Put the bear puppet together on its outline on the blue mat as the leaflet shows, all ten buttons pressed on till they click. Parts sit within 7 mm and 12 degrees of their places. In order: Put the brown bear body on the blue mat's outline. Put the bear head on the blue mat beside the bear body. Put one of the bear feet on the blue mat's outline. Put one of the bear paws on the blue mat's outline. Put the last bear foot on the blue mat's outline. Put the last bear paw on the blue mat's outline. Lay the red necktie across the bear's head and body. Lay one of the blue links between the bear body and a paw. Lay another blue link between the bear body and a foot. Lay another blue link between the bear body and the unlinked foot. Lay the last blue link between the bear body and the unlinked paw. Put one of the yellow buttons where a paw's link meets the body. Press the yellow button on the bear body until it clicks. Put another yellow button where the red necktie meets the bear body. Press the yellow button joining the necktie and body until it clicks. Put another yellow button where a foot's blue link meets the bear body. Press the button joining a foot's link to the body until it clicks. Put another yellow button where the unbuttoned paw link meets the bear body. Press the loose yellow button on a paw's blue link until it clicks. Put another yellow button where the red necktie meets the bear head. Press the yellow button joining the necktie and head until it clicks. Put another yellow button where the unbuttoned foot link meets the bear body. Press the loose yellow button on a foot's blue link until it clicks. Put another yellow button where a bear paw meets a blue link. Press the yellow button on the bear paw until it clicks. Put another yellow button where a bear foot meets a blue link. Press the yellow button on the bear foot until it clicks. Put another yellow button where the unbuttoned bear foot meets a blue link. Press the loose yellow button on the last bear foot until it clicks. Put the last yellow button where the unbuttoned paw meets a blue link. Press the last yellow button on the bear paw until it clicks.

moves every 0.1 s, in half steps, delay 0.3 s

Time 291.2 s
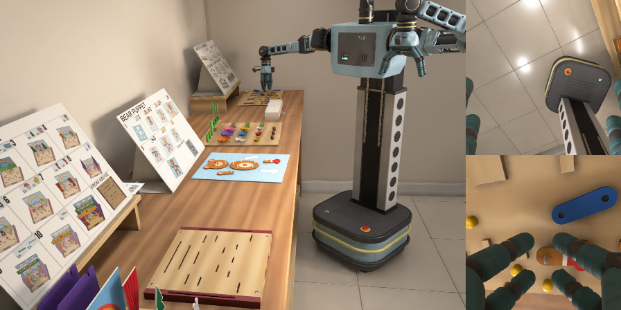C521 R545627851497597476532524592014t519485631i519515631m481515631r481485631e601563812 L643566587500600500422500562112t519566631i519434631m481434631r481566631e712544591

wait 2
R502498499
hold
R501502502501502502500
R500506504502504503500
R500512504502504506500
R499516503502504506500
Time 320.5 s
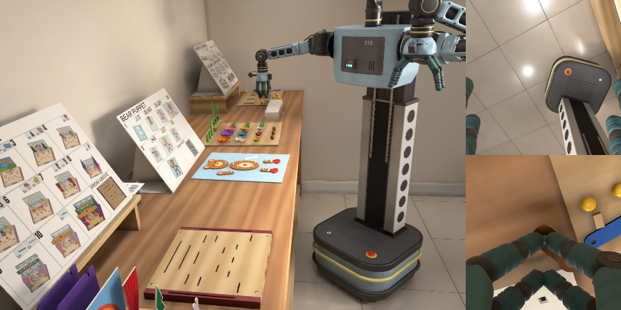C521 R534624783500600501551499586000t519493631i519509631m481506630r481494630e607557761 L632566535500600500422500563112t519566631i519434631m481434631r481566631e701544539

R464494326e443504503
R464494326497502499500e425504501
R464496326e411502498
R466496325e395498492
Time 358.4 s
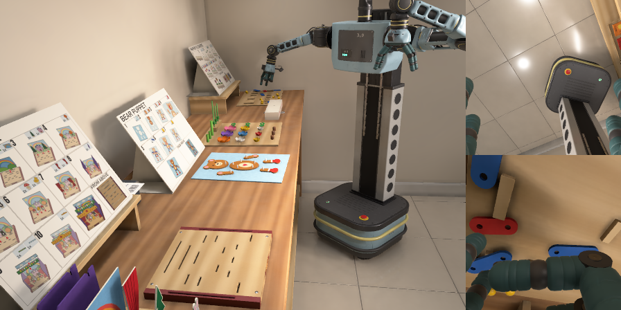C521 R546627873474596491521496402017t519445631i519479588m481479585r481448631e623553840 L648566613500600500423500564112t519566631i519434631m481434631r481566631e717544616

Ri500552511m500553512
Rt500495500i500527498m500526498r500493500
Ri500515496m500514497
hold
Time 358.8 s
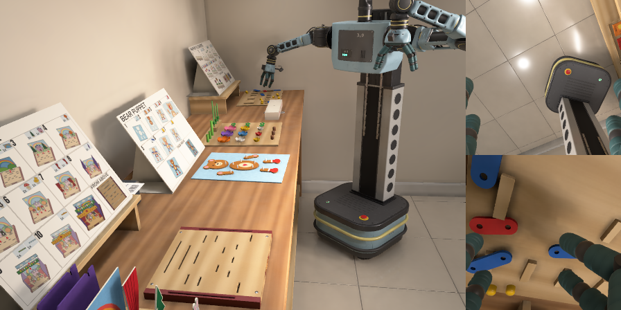C521 R546627873474596491521496402079t519439631i519534634m481535634r481441631e623553840 L648566613500600500423500564112t519566631i519434631m481434631r481566631e717544616

hold
R497518499500496500500
R492536498499490498500
R492542498499490498500
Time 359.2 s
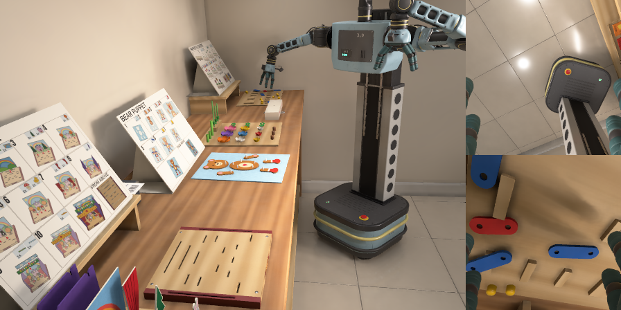C521 R546627873474596491521496402112t519434631i519563632m481563632r481434631e623553840 L648566613500600500423500564112t519566631i519434631m481434631r481566631e717544616

R492536498500492500500
R496524498
R496514498
R499508498
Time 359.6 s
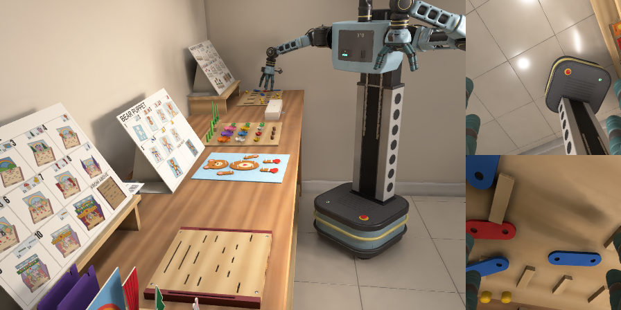C521 R545631873475596489524496403112t519434631i519566631m481566631r481434631e620555840 L648566613500600500423500564112t519566631i519434631m481434631r481566631e717544616

R500502500500500500500
hold
hold
hold
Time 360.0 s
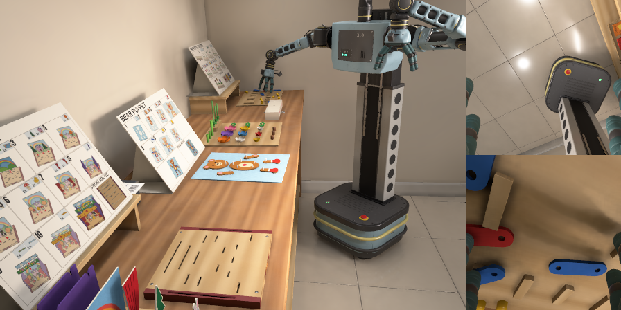C521 R544635872475596489526496403112t519434631i519566631m481566631r481434631e619557840 L648566613500600500423500564112t519566631i519434631m481434631r481566631e717544616

Rt500499500
hold
R500502500
hold
Rt500500499
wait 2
R501502497
R501500494
R502500489
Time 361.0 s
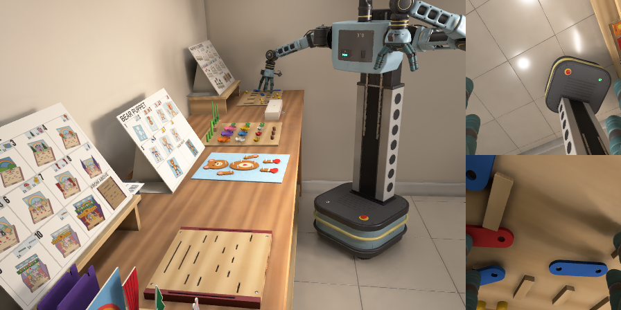C521 R544635873475596490526496403112t519434631i519566631m481566631r481434631e619557840 L648566613500600500423500564112t519566631i519434631m481434631r481566631e717544616

R502500484t499501501
R502500477e512502500
R503500472t500502501e518502498
R503500467t500503502
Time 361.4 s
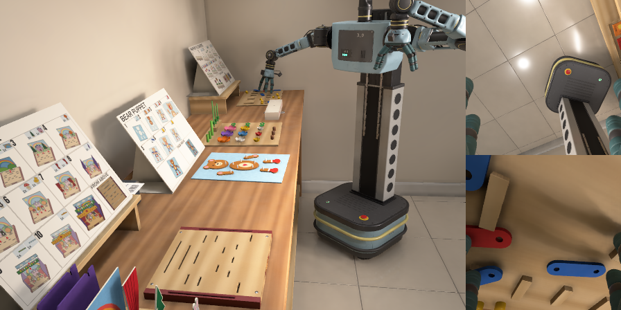C521 R544635872475596490526496403112t519433630i519566631m481566631r481434631e619557840 L648566613500600500423500564112t519566631i519434631m481434631r481566631e717544616

R504500466
R507500467t500503502
R512500466t500504501e516478499
R517500470e516474499
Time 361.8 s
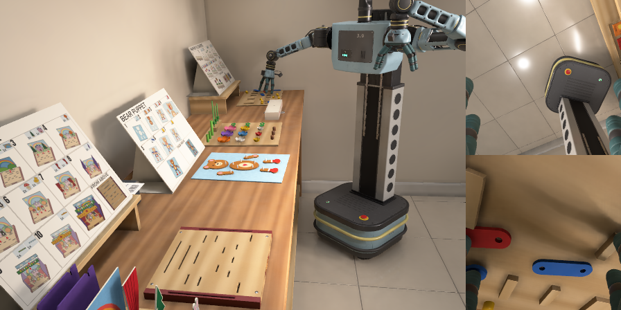C521 R545635867475596490526496403112t518432631i519566631m481566631r481434631e622557840 L648566613500600500423500564112t519566631i519434631m481434631r481566631e716544616

R518500472t501504501e516472499
R518500476e512476500 Le501500502
R516500480e512478500
R512500485e506480498
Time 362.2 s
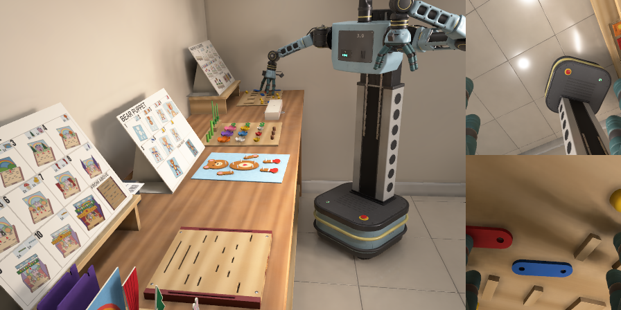C521 R546635862475596490526497403112t518434631i519566631m481566631r481434631e625554840 L648566613500600500423500564112t519566631i519434631m481434631r481566631e716544616

R510502489e500482500
Re491480501
R502500496t501502500
R501496497e491484501
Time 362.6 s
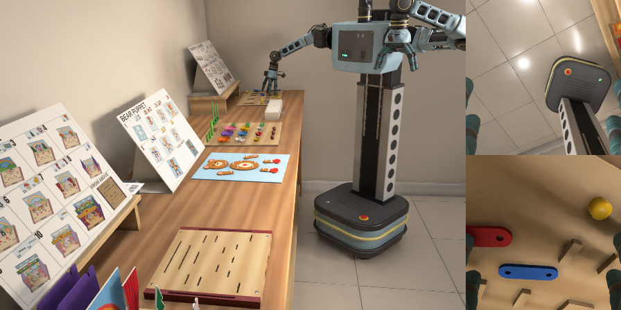C521 R549635859475596490526497403112t518435631i519566631m481566631r481434631e627550840 L648566613500600500423500564112t519566631i519434631m481434631r481566631e717544616

R502488499t501502501e493476500
R500476500e494468499
R501468502t500499500e493460497
R500472500t499498499e492470498
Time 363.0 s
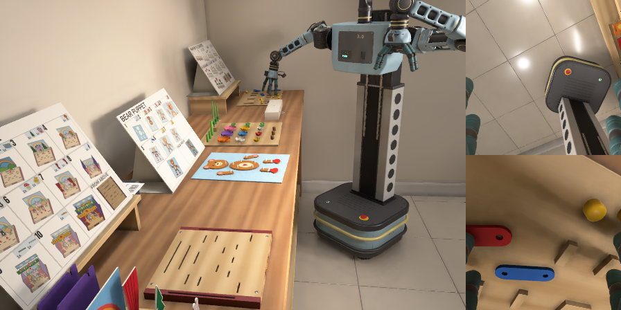C521 R549635859475596490526496403112t519436631i519566631m481566631r481434631e626547840 L648566613500600500423500564112t519566631i519434631m481434631r481566631e716545616

hold
hold
hold
hold
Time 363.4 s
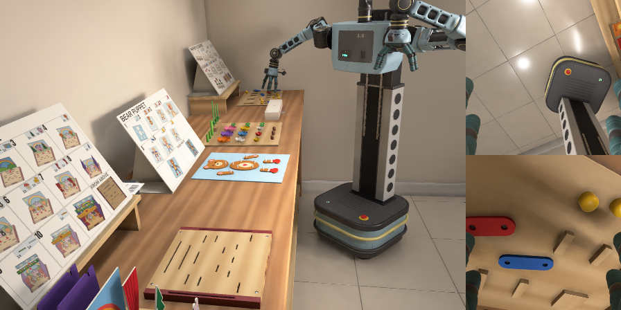C521 R549630859475596489526496403112t519435631i519566631m481566631r481434631e625541839 L648566613500600500423500564112t519566631i519434631m481434631r481566631e717544616

R501500502500494500500t500506500i500494500m500494500r500506500
R501498502501488497500t500513500i500488500m500488500r500512500
R500498507502476496500t500512500i500488500
R499498510504464495500t500512500i500489500m500489500r500511500
R500498514505450492500t500512499i500489500m500489500r500511500
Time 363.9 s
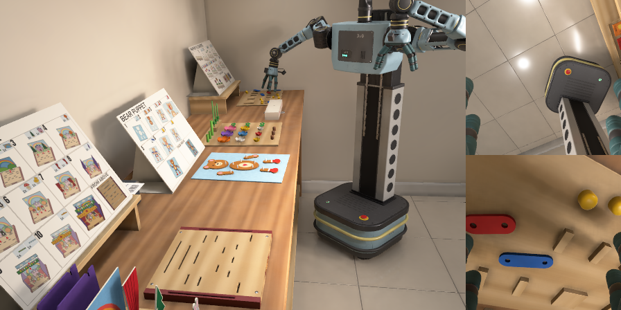C521 R549630859475596489526496404112t518435631i519565631m481565631r481435631e624540839 L648566613500600500423500564112t519566631i519434631m481434631r481566631e716544616

R500498519506440491500t500512493i500489497m500489498r500511498
R500498522508432490500t500513487i500489492m500489493r500511494
R500498522509430492500t500516483i500486486m500488487r500512487e469516503
R499498520510428494500t500513486i500484483m500484483r500516483e469516503
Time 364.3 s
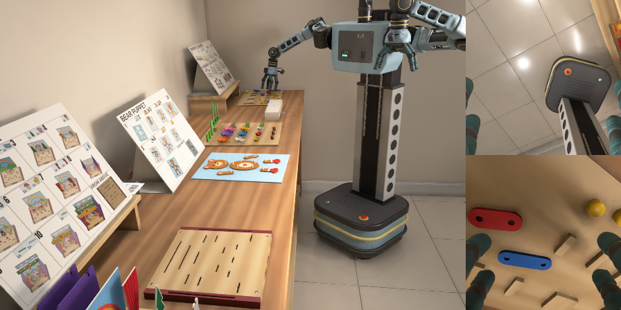C521 R549630860480597487543496410084t518451631i519551631m481551632r481449632e622542840 L648566613500600500423500564112t519566631i519434631m481434631r481566631e716544616

R500500519511430495500t500510490i500487486m500486485r500514485e473514503
R501504521513430494500t500508495i500490490m500490489r500510489e472508501
R501506521514430496500t500503498i500492494m500492493r500508493e475508502
R501510521514428496500t500503499i500498497m500494496r500506496
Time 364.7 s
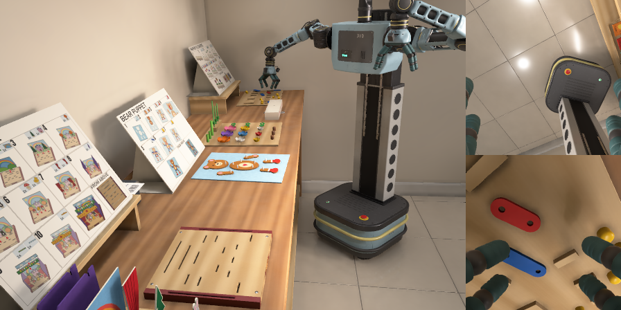C521 R549630864490598485573497432049t519470615i519535620m481536621r481464621e617544840 L648566613500600500423500564112t519566631i519434631m481434631r481566631e717544616

R500510519513428499500i500498498m500498498r500502498
R501512521513428499500i500498499m500498499r500502499
R501512521513430501500t500503499i500498499m500496499r500501499
R501514516511438502500t500501500i500498500m500499500
